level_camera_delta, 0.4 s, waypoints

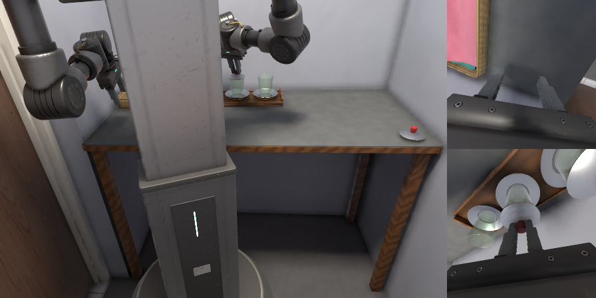R 35 375 1237, 19 93 32, -86 1 51, 17. L -395 380 1026, 3 94 34, -9 34 -94, 61. Base. Camera 511, -3 52 85, 100 5 0

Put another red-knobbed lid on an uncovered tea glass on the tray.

R500501500501500501519 L500500500500500500500 B500500500
